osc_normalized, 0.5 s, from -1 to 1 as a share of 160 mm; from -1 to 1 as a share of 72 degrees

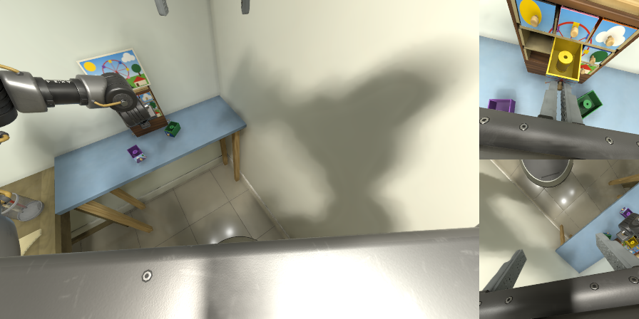R 441 30 570, 0 0 -100, 0 100 0, 110. L 680 388 147, 62 36 -69, 50 -87 0, 8. Base. Camera 121 -4 638, 55 -3 -84, -6 -100 0

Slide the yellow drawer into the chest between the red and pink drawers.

[0.000, 0.000, 0.000, 0.000, 0.000, 0.000, -1.00, 0.163, 0.091, 0.001, 0.000, 0.000, 0.000, 0.90, 0.000, 0.000, 0.000]
